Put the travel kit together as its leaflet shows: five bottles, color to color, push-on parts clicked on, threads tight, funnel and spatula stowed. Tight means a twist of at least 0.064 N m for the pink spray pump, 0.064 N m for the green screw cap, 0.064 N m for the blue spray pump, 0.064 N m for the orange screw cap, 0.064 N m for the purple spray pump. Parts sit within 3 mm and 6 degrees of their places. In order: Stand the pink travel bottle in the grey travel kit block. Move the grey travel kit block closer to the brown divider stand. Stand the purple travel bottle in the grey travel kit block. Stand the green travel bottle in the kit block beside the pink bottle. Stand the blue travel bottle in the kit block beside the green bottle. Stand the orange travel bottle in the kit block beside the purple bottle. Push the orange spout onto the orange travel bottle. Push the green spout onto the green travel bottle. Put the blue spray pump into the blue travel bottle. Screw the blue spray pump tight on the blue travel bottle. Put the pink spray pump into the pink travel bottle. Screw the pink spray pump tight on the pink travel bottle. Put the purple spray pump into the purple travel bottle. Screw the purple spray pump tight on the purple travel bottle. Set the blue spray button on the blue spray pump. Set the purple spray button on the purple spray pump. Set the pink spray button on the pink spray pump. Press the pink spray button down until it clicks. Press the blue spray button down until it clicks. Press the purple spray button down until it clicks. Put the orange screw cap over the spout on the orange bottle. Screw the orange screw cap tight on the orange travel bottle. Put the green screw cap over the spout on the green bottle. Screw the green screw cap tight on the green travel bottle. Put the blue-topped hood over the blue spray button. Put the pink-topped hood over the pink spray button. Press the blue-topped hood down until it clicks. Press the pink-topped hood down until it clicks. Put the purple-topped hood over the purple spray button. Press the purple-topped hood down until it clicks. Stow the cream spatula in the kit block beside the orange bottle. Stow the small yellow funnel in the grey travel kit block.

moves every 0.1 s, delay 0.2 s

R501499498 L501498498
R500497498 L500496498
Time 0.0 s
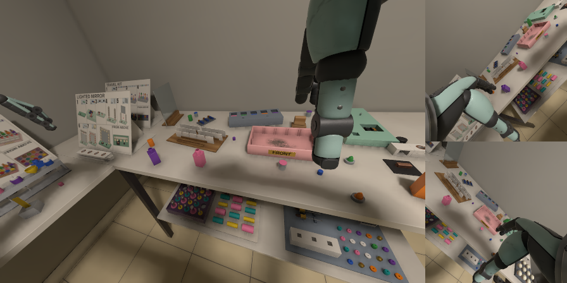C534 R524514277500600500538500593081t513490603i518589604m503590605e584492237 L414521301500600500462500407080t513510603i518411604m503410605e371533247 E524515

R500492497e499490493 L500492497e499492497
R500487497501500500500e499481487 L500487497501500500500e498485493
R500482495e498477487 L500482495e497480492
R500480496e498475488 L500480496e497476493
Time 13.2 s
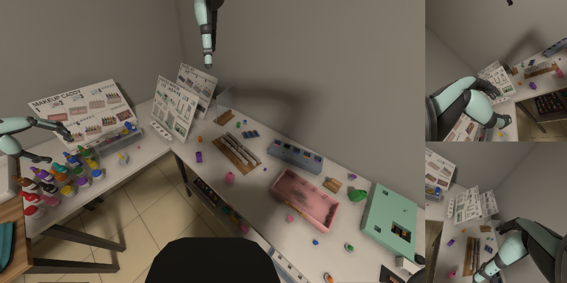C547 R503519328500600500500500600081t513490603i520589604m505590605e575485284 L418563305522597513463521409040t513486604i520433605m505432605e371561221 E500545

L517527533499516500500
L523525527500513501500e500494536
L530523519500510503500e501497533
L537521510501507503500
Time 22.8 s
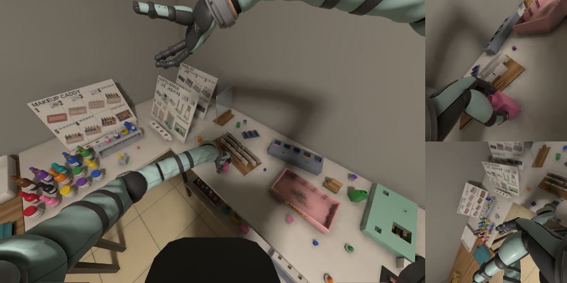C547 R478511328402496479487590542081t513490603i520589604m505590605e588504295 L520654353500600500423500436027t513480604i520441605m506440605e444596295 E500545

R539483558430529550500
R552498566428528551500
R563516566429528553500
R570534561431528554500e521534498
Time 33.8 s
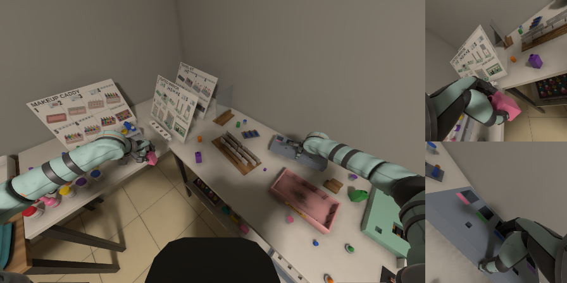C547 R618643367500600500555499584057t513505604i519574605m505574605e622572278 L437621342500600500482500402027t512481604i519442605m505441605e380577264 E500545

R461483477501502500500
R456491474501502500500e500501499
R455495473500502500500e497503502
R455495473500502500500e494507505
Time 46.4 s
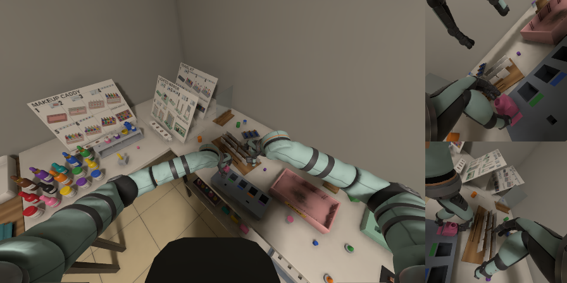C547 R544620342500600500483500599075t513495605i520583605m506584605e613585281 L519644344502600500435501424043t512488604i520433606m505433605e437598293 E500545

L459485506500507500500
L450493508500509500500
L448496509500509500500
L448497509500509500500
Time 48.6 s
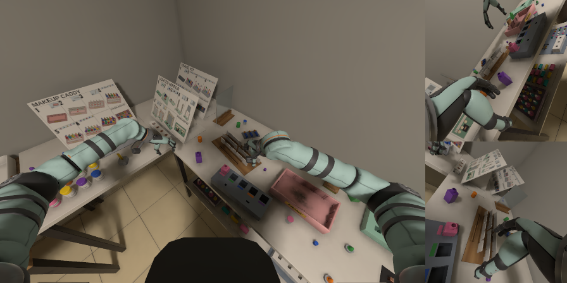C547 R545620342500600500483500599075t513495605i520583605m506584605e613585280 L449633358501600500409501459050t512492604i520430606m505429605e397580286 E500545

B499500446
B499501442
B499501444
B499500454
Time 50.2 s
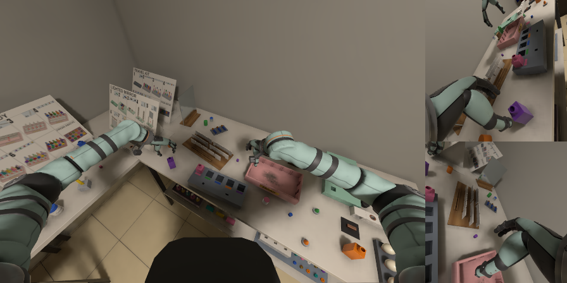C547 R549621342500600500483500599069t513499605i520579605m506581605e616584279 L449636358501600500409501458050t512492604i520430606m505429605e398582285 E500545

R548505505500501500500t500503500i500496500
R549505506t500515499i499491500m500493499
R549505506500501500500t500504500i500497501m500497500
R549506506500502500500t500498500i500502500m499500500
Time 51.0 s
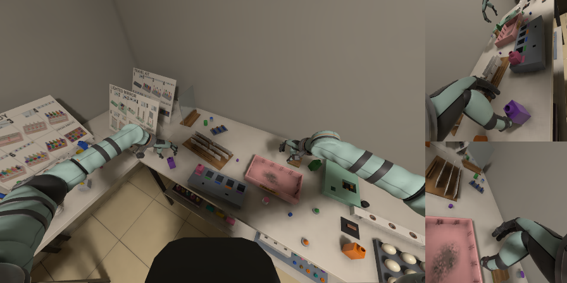C547 R590627348499600500486500599047t513510605i520569605m505570605e631573262 L449640358500600500409500459050t512492604i520430606m505429605e399584285 E500545

R548506506500502500500
R549505506
R548505505
R548505505500501499500
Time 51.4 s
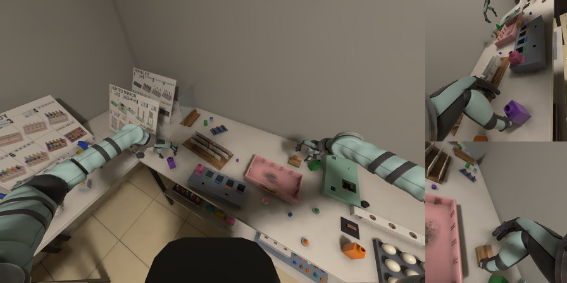C547 R612630351499600500488500599050t513508605i520570605m505571605e633570259 L449640358500600500409500459050t512492604i520430606m505429605e399584285 E500545

R546506506
R538509505
R527513503500501499500
R514514501
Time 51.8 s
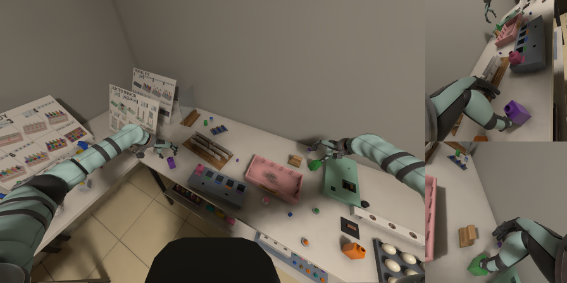C547 R633633354499600500489500599050t513508605i520571605m505571605e632571260 L449640358500600500409500459050t512492604i520430606m505429605e399584285 E500545

R504513500
R499507499
hold
R499498498
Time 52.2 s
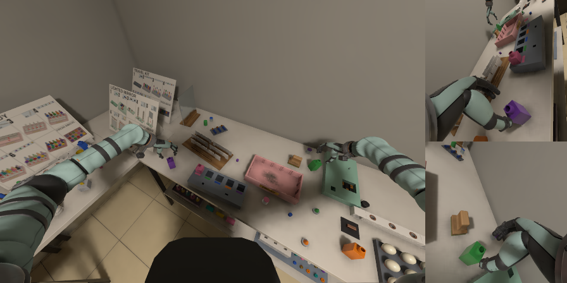C547 R641640355499600500490500600050t513508605i520571605m505571605e629576264 L449640358500600500409500459050t512492604i520430606m505429605e399584285 E500545

hold
hold
hold
hold
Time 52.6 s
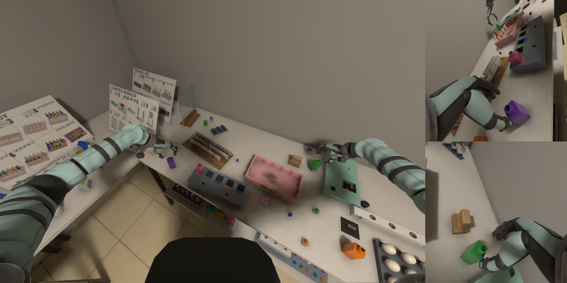C547 R641640355500600500490500600050t513508605i520571605m505571605e629577264 L449640358500600500409500459050t512492604i520430606m505429605e399584285 E500545

hold
R499497499
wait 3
R497506499501499500500 L499507499
R495515499501498500500 L499516500500499500500
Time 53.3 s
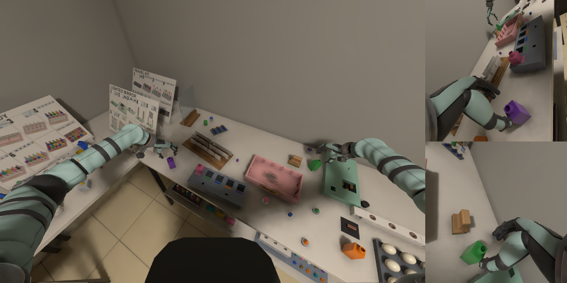C547 R641640355500600500490500600050t513508605i520571605m505571605e629576264 L449640358500600500409500459050t512492604i520430606m505429605e399584285 E500545

R497519499 L500520500
R498521499 L500521499
R499519499 L499519499
R499514499 L499515499
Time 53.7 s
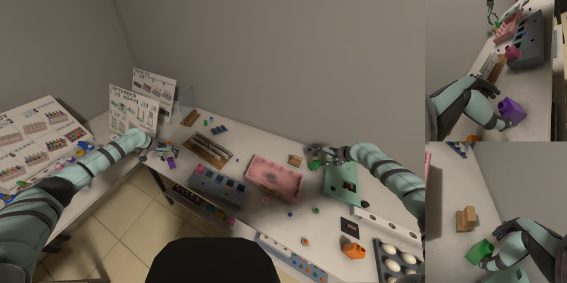C547 R640648355500600500488500599050t513508605i520571605m505571605e627580265 L449648358500600500409500458050t512492604i520430606m505429605e401587285 E500545

R499507499 L499508498
hold
hold
hold
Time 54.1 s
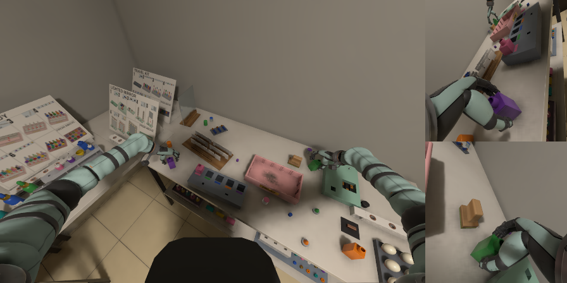C547 R640654355500600500488500599050t513508605i520571605m505571605e623584267 L449654358500600500409500458050t512492604i520430606m505429605e404590285 E500545

Rt500505500i500495500m500495500 Lt500494500i500504500m500505500
hold
Ri500495500m500495500 Li500504500m500505500
Rt500504500i500495500m500495500 Lt500496500i500505500m500505500
Rt500504500i500495500m500495500 Lt500496500i500505500m500505500
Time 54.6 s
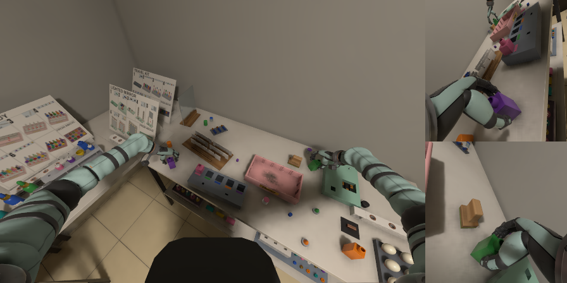C547 R640654355500600500488500599042t513512605i520567605m505567605e623584267 L449654358500600500409500458042t512488605i520433606m505433605e404590285 E500545

Rt500504500i500495500m500495500 Lt500496500i500506500m500504500
Rt500504500i500495500m500495500 Lt500496500i500506500m500505500
Rt500504500i500495500m500495500 Lt500496500i500506500m500504500
Rt499505500i500495500m500495500 Lt500499500m500504500
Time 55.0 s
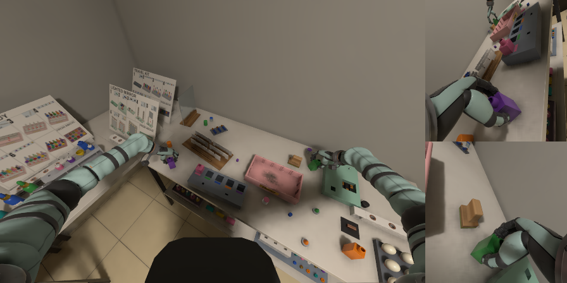C547 R640653355500600500488500599032t513516605i520561605m505561605e623584267 L449654358500600500409500458032t513483605i520439606m505438605e404590285 E500545

Rt500502500i500499500m500499500 Lt500498499m500501500
Rt500508498i499498499m500498499 Lt501492498i499504498m500502499
Rt501513497i499496499m500496498 Lt501486497i499506498m500504498
Rt501515496i499494498m500494497 Lt502485497i499507498m500505498
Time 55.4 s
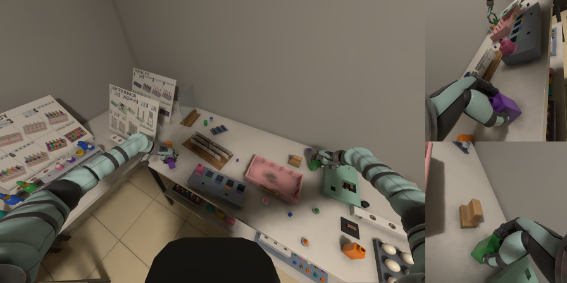C547 R640653355500600500488500599029t513517605i520558605m505559606e624584267 L449654358500600500409500458029t512484604i520442606m505441605e404590285 E500545

Ri499492499m500492498
Rm500492498 Li499508498
Lt501487497
hold
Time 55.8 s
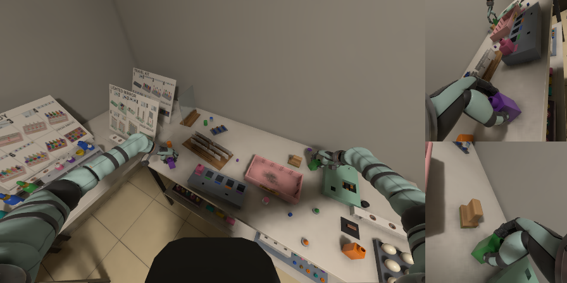C547 R640653355500600500488500599027t513519604i520558606m505558605e623584267 L449654358500600500409500458027t513481604i520442605m506441605e404590285 E500545

R499493499 L500493499
R499483499 L500484499
R500471498 L499472499
R500459498 L499460499
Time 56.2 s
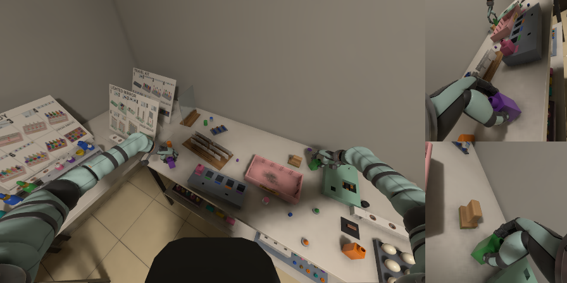C547 R640652355500600500488500599027t513518604i520558606m506558605e624584266 L449652358500600500409500458027t512481604i520442605m506441605e403590284 E500545

R499451499 L500453498
R499448499 L501449497500499499500
R491453497 L509450496500498499500
R477463495500499500500 L520456491500496500500
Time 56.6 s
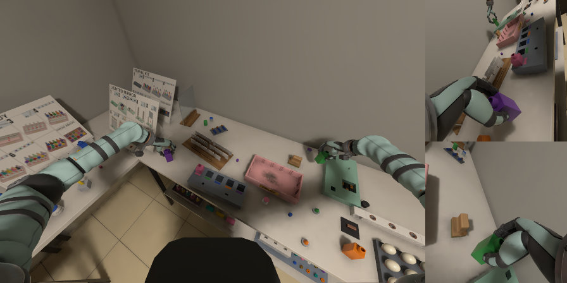C547 R640634355500600500488500599027t513518604i520558606m506558605e630575262 L450634358500600500410500457027t512481604i520442605m506441605e397582285 E500545

R464477492 L531467486500493500500
R454490489500499501500 L540480482500491499500
R448498488500498501500 L546490480500490499500
R447499489 L548496479499489499500
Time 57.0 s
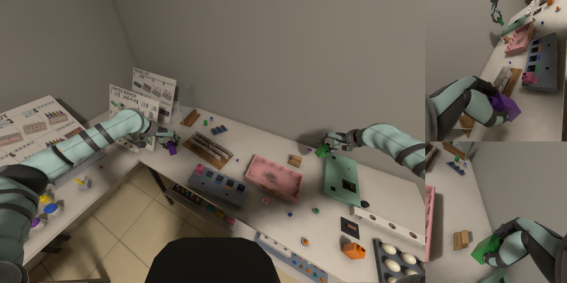C547 R628620353501600501488499599027t513518604i520558606m506558605e635565258 L460618354499600501413500450027t512481604i520442605m506441605e394573286 E500545

R447499489 L548498479499489499500
R446498489500498501500 L548499479500489500500
R446498489 L548499479500489499500
R447498488 L548499479500489499500
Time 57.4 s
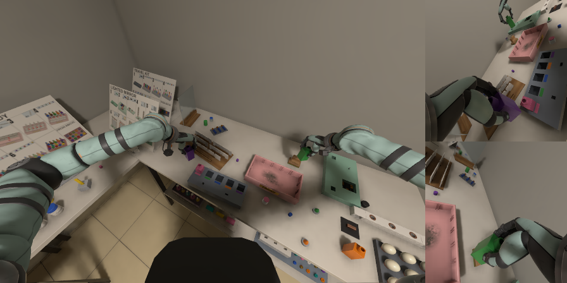C547 R605621348500600501486499599027t513518604i520558606m506558605e635564257 L482616345500600500423500436027t512481604i520442605m506441605e399574291 E500545

R450498489499499500500 L547498479500489499500
R454498490499498500500 L547498479500489499500
R462499491 L548498479500489500500
R472499493 L548498479500490500500
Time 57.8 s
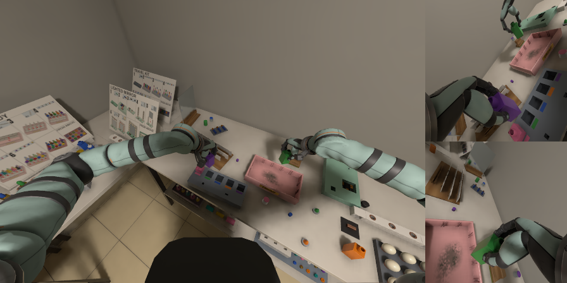C547 R580620343501600500483500599027t513518604i520558606m506558605e631570263 L506616335500600500436500423027t512481604i520442605m506441605e419580300 E500545

R483498496500499501500 L547501479500490499500
L546506479500489499500
L539515482500491499500
L529526486500494500500
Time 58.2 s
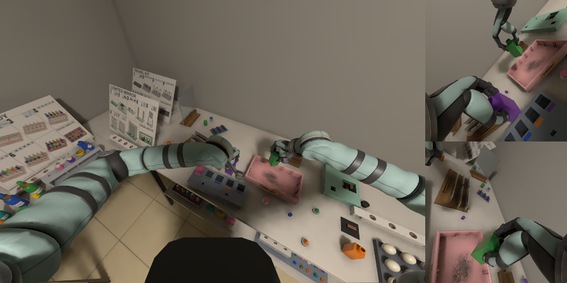C547 R572620341500600500482500598027t513518604i520558606m506558605e629573266 L525617327500600500448500415027t512481604i520442605m506441605e436582304 E500545

L517534491500496500500
L506537495500498499500
L500533498
L499524499
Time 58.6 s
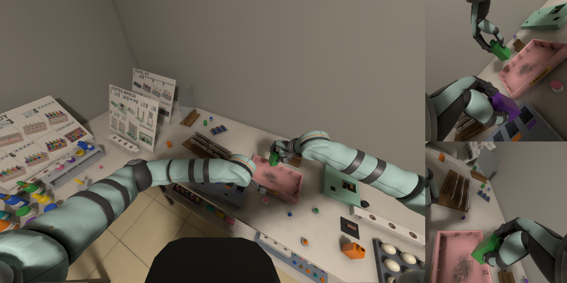C547 R572621341500600500482500598027t513518604i520558606m506558605e629573266 L537632322500600500456500410027t512481604i520442605m506441605e451590299 E500545

L499514500
hold
L499500499
hold
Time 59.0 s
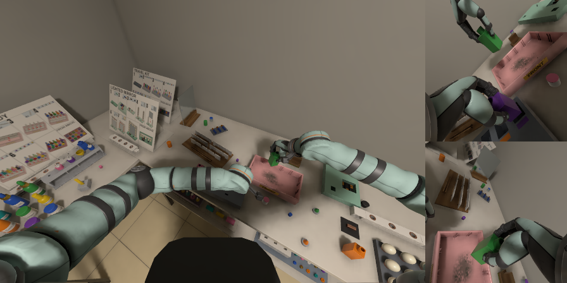C547 R572620341500600500482500598027t513518604i520558606m506558605e629573266 L537640322500600500456500410027t512481604i520442605m506441605e452593297 E500545

hold
hold
hold
L499498499
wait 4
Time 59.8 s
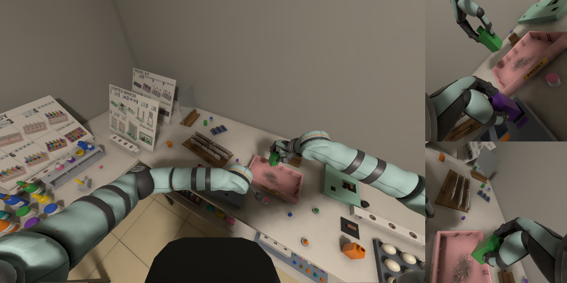C547 R572621341500600500482500598027t513518604i520558606m506558605e629573266 L537640322500600500456500410027t512481604i520442605m506441605e451593297 E500545

hold
L499502499501499501500
L499505499
L499506499500499501500
L499505499e503499501
L499504499
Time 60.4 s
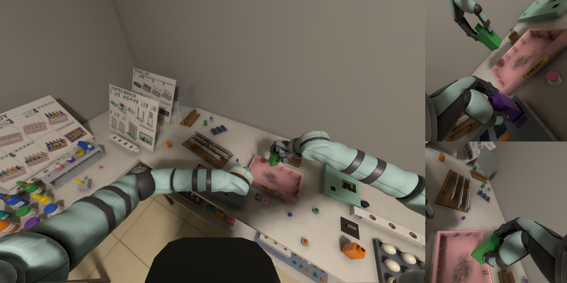C547 R572621341500600500482500598027t513518604i520558606m506558605e629573266 L537642322499600500457500410027t512481604i520442605m506441605e452594297 E500545

L499505499
L499508499
L499511499
L499512499
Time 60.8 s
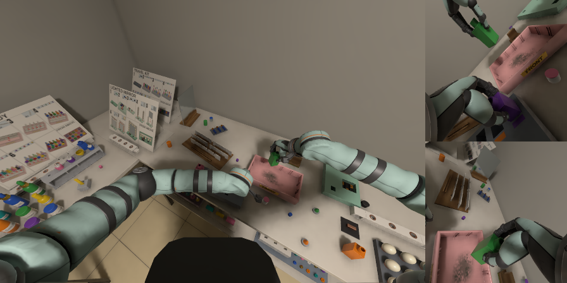C547 R572620341500600500482500598027t513518604i520558606m506558605e629573266 L537645322499600500457500410027t512481604i520442605m506441605e452594296 E500545

L499511499
L499506499
hold
hold
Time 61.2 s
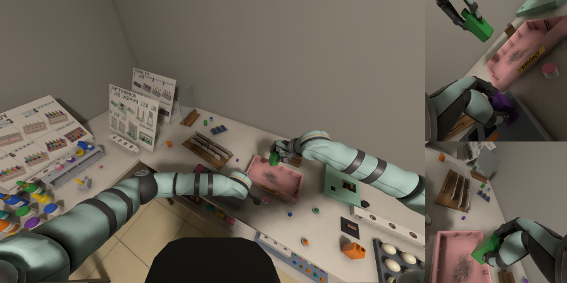C547 R572620341500600500482500598027t513518604i520558606m506558605e629573266 L537651322499600500457500410027t512481604i520442605m506441605e453596295 E500545

hold
Lt501493499i500504499m500503499
Lt501500500i500501500m500501500
Lt500501500i500499500m500499500
Lt500501500i500498500m500498500
Lt500501500i500497500m500497500
Lt500502500i500497500m500497500
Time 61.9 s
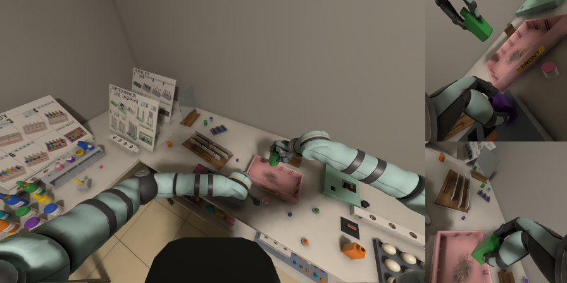C547 R572620341500600500482500598027t513518604i520558606m506558605e629573266 L537651322499600500457500410030t513483604i521441605m506441605e453596295 E500545

Lt500506500i500493500m500494500
Lt500504500
Rt502513498i500493498 Lt500503500
hold
hold
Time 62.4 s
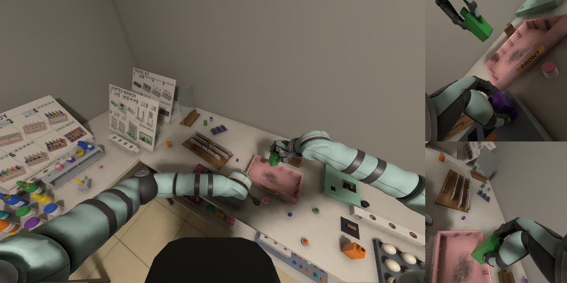C547 R572620341500600500482500598027t513518604i520558606m506558605e629573266 L537651322499600500457500410041t512488604i521434605m506434605e453596295 E500545

Li499500500
hold
hold
L499489499
